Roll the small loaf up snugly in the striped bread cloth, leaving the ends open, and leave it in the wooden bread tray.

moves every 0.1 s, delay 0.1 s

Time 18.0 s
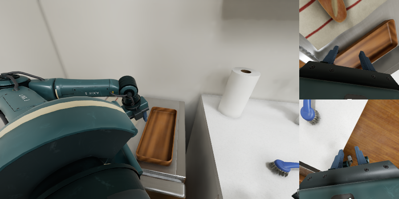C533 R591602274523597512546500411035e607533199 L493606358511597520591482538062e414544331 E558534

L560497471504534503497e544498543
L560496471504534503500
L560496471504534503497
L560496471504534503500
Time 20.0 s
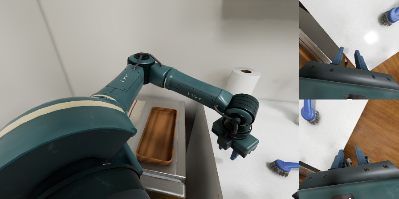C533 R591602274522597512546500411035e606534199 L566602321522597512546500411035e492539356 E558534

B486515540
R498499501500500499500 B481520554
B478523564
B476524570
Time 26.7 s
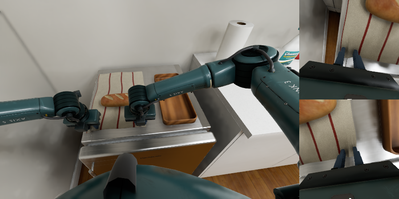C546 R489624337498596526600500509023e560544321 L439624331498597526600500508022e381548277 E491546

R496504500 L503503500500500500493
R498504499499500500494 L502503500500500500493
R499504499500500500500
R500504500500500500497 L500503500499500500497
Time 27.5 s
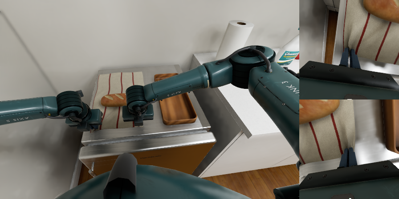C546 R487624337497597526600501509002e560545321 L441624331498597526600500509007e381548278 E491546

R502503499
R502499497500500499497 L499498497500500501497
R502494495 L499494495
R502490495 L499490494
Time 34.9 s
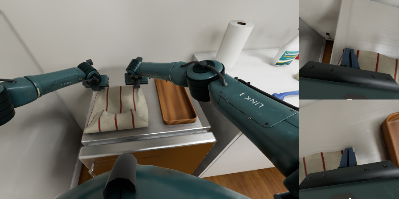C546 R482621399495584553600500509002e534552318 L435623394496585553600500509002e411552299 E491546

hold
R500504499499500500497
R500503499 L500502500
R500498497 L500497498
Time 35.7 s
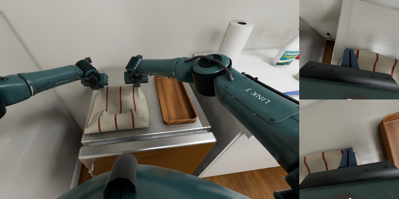C546 R482616397495585553600500509002e538547320 L435618391496585553600500509002e407549297 E491546

R501486496 L500486495
R500492497 L501492497
hold
hold
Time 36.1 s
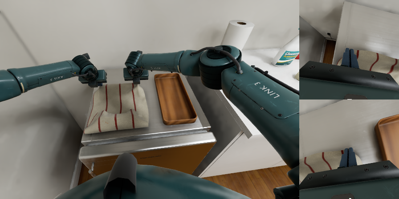C546 R482612395495585553600500509002e541544320 L435614390496585553600500509002e405546297 E491546

hold
hold
hold
L500500501
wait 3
R501492494 L501492494500499500500
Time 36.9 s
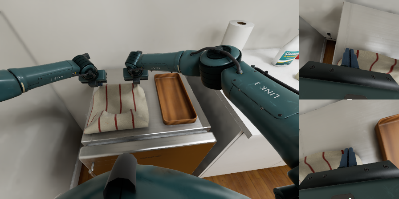C546 R482612395495585553600500509002e540544320 L435614390496585553600500509002e405546297 E491546

R502482486 L502482486
R503468476500499500500 L503469475500499500500
R503461467 L504462466499499500500
R505457458498499500500 L505458458498499500500
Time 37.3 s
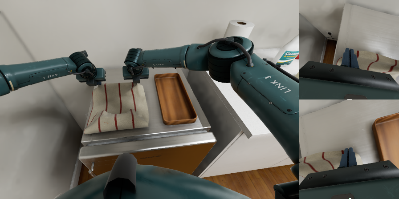C546 R483604388495585553600500510002e549534322 L436605383495585553600500510002e397539292 E491546

R506459450496499500500 L506459451496499499500
R507462445495500499500 L507462445495500499500e475472476
R507467442495500499500 L507466442494500499500e478475476
R507474438492500499500 L507475438492500499500
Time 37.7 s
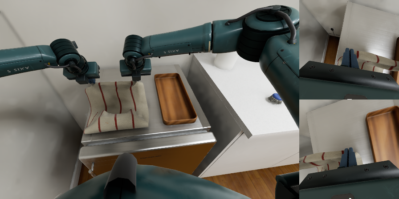C546 R485588367495587549599500510002e560521320 L438588362495587549599500510002e386528283 E491546

R508484435489500499500e513480494 L508484435489500499500
R508495435488500498500 L509495434488500499500
R508505436488500498500 L508504435487500498500
R507516440487500498500 L507516438487500498500
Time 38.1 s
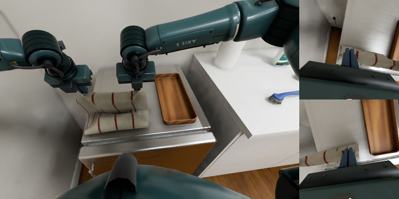C546 R488583341496593536599500511002e564516318 L441583336496593537599500510002e379525274 E491546

R506525445487500498500 L507525444487500499500
R505532453489500499500 L506533453489500499500
R504536462491500499500 L505537461490500499500e497511498
R503538470493500499500 L504539469492500499500
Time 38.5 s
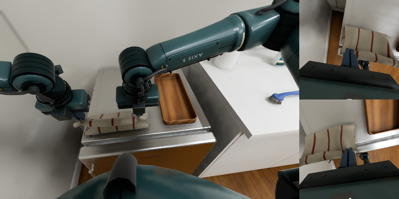C546 R490594319498598521599500511002e563522320 L443594314498598522599500510002e376530272 E491546

R502538476494500499500 L503539476494500499500
R502535484496500500500e492518503 L502536483496500499500
R501530491 L501531490
R500526495 L501527495
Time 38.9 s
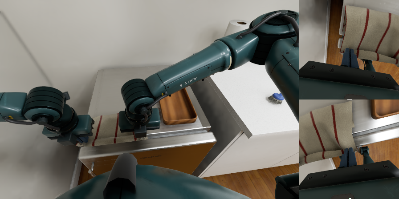C546 R491609311498599514599500511002e560529321 L444609305499599514599500510002e377536272 E491546

R500524497499500500533 L501524497500500500533
R501515495 L500515496499500500500
R501505493498500500500 L501506493498500500500
R501500490498500500500 L501500490498500500500
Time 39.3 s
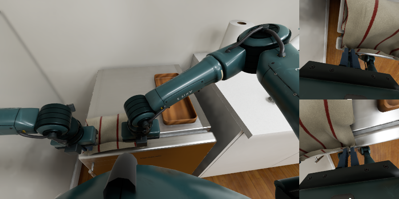C546 R491617309498599513599500511018e559534321 L444617303499599513599500510017e377540273 E491546

R501498491497500500500 L501499490498500500500
R501491493497500499500 L500496494498500499500
R500481497496500499540 L501493497498500499500
R498470500494501499540 L501488499498500500500
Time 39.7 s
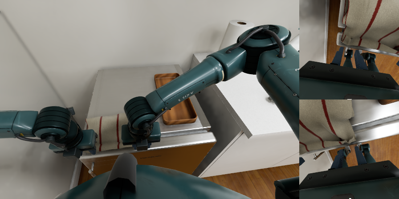C546 R491614305499600509599500510035e560532321 L444616300499600510599500510035e376539272 E491546

R495466503492503499540 L500485499497500500500
R493474506494511500540 L500481499496500500500
R490487509497520500540 L499478499495500499500
R487496514499527499538 L498475500495500499500
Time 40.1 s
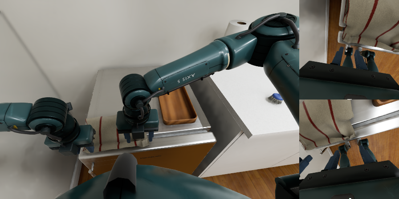C546 R489603307500600500600500500069e561528321 L445609299499600505599500510035e376535272 E491546

R483499518500531499500 L496473501495500499500
R480501520500535500500e484500501 L493473503
R479502521500536500500e481499500 L491474505
R479503522500537500500 L490475507
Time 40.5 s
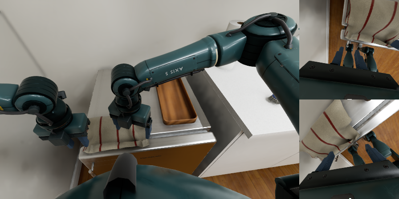C546 R482603314500600500589500455103e554529321 L443599300500600500600500510035e374531269 E491546

R478502523500537500500 L489476507e495489490
R478501522500536500500 L488475508e497487491
R480502521500535499500 L488477507
R482502518500531499500 L489479507
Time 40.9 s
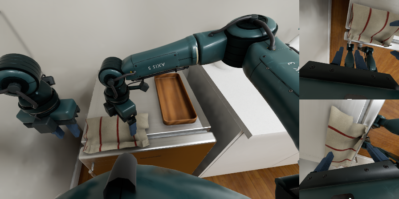C546 R473603324500600500554500416103e545530321 L438588303500600500600500510035e373526265 E491546

R484501517500527500500 L490480507
R487501514501522500500 L491482506500499501500
R490501511501518500500 L493486504
R493501507500513500500 L495490503
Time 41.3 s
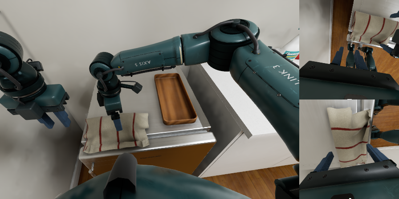C546 R467604331500600500520500402103e539531320 L434580305500600500599500511035e372524263 E491546

R495501505500509500500 L497493503
L498496501
R499500501 L499499500
hold
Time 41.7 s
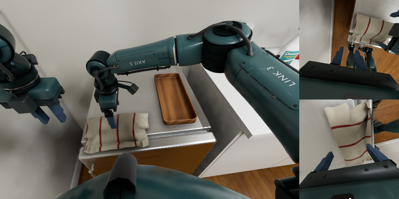C546 R465604332500600500509500400103e538532320 L433577306500600500599500511035e372524262 E491546

hold
R500509499500497500500
R501518499500495500497
R502526499500496500500
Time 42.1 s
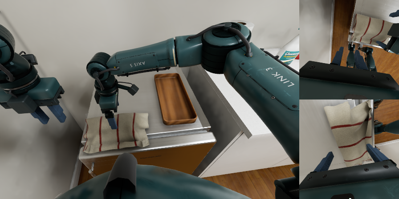C546 R465607332500600500513500401100e537534320 L433577306500600500599500511035e372524262 E491546

R501529499500498500497
R500530499
R500528500500500500497
R500522500
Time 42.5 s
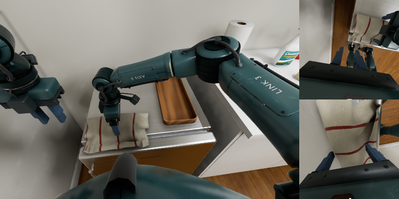C546 R466619332500600500514500401094e536540320 L433577306500600500599500511035e372524262 E491546

R500517499500500501497
R500510500
R501503501500500500497
R500500500
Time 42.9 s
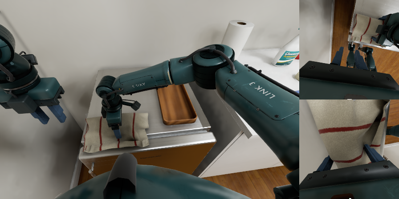C546 R466624332500600500514500401088e536543319 L433577306500600500599500511035e372524262 E491546

R500500499500500500497
R500500500
R500500500500500500497
hold
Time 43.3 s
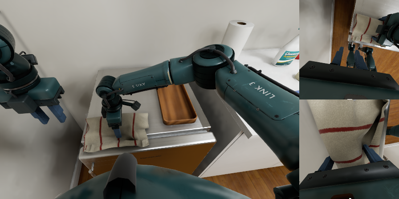C546 R466624332500600500514500401082e536543319 L433577306500600500599500511035e372524262 E491546

R500500500500500500497
hold
R500500500500500500497
hold
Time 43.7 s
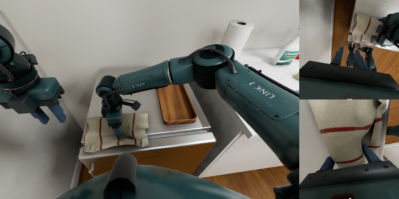C546 R466624332500600500514500401076e536543319 L433577306500600500599500511035e372524262 E491546

R500500500500500500497
hold
R500500500500500500497
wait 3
R500493500
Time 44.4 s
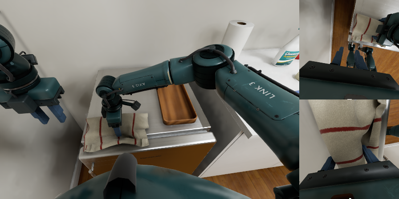C546 R466624332500600500514500401074e536543319 L433577306500600500599500511035e372524262 E491546

R500485500
R499478502
R499474504
R499468506
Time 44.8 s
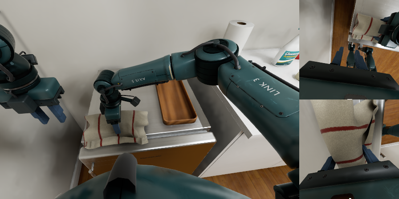C546 R465616333500600500514500401074e537539320 L433577306500600500599500511035e372524262 E491546

R499464508
R499465509
R499469508
R499476506
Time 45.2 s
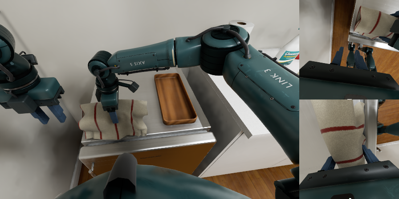C546 R465602336500600500514500401074e538532320 L433577306500600500599500511035e372524262 E491546

R500483504
R500492502
R500497501
hold
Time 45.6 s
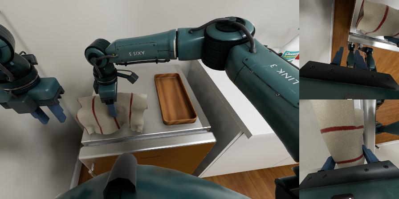C546 R465597337500600500514500401074e538530320 L433577306500600500599500511035e372524262 E491546

hold
hold
hold
hold
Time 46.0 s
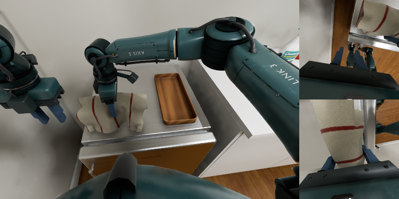C546 R465597337500600500514500401074e538530320 L433577306500600500599500511035e372524262 E491546

hold
hold
hold
hold
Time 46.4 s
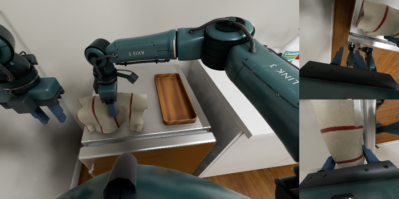C546 R465597337500600500514500401074e538530320 L433577306500600500599500511035e372524262 E491546

hold
hold
hold
hold
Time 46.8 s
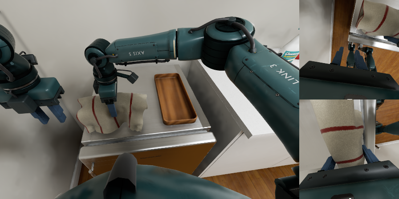C546 R465597337500600500514500401074e538530320 L433577306500600500599500511035e372524262 E491546

hold
hold
hold
R502500502500496500500
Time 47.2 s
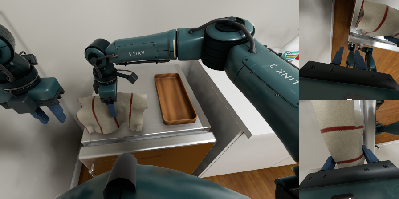C546 R465597337500600500514500401074e538530320 L433577306500600500599500511035e372524262 E491546

R504500505500492500500
R507501509500487500500
R509502512500483500500
R512502515500478501500
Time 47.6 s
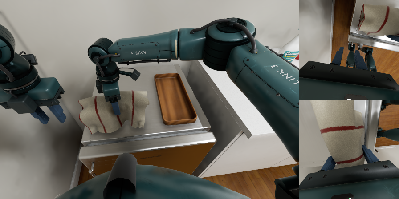C546 R468598340500600500531500405074e539531320 L433577306500600500599500511035e372524262 E491546

R515502518500473501500
R517503521500469501500
R518503522500467500500
R518503523500466500500
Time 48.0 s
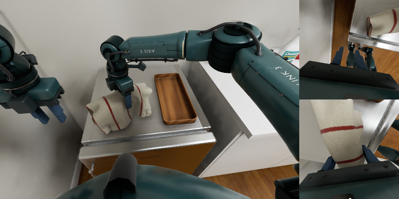C546 R474599348500600500567500426074e544533321 L433577306500600500599500511035e372524262 E491546

R518503523500466501500
R518503523500466501500
R518503522501466501500
R518503521501467500500
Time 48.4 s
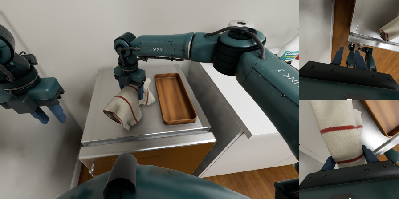C546 R482600358500600500594500466074e548535322 L433577306500600500599500511035e372524262 E491546

R517504519501468500500
R516505516500473500500
R515506514500479501500
R521511516500487500500
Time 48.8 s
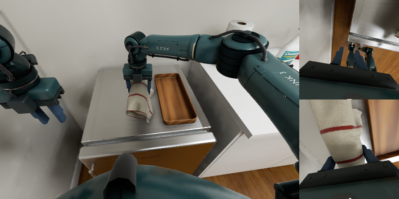C546 R489602365500600500600500505074e551538322 L433577306500600500599500511035e372524262 E491546

R529516519500495500500
R535520519
R536519516
R536515512e521503499
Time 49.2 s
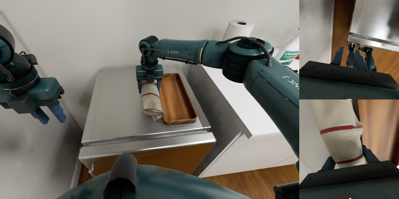C546 R502610372500600500600500509074e557542322 L433577306500600500599500511035e372524262 E491546

R535510509
R535505506
R535503504
R533504504
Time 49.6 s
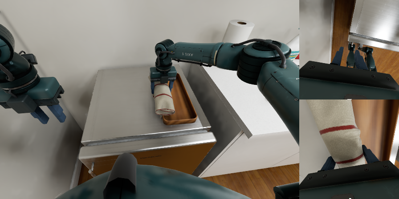C546 R515613375500600500600500509074e564542321 L433577306500600500599500511035e372524262 E491546

R528507503
R520512502
R513515501
R508517500
